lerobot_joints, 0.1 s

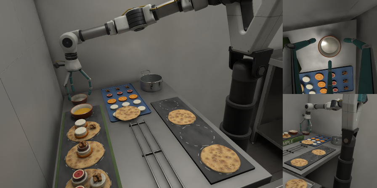R joints 68 39 -62 29 -111 77 -59, 694 -476 54, 7 -3 -100, -68 -73 -3, 112, tips 0 -63 200, 54 31 200, -54 31 200. Torso joints 530. Base. Camera 671 534 499, -30 -84 -45, -93 37 -7
{"j1.pos": 67.8, "j2.pos": 38.8, "j3.pos": -62.2, "j4.pos": 29.1, "j5.pos": -111.0, "j6.pos": 76.8, "j7.pos": -59.3, "grip.pos": 64, "thumb_x.pos": 0.0, "thumb_y.pos": -62.6, "thumb_z.pos": 199.7, "index_x.pos": 53.8, "index_y.pos": 30.8, "index_z.pos": 199.8, "middle_x.pos": -53.7, "middle_y.pos": 31.1, "middle_z.pos": 199.8, "t1.pos": 530.2, "forward.pos": 0.0, "left.pos": 0.0, "turn_left.pos": 0.0}

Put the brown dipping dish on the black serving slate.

{"j1.pos": 67.5, "j2.pos": 38.8, "j3.pos": -62.2, "j4.pos": 29.1, "j5.pos": -111.0, "j6.pos": 76.5, "j7.pos": -59.3, "grip.pos": 64, "thumb_x.pos": 0.0, "thumb_y.pos": -63.0, "thumb_z.pos": 199.7, "index_x.pos": 54.1, "index_y.pos": 30.8, "index_z.pos": 199.8, "middle_x.pos": -54.0, "middle_y.pos": 31.4, "middle_z.pos": 199.8, "t1.pos": 530.2, "forward.pos": -0.1, "left.pos": -0.2, "turn_left.pos": 0.0}
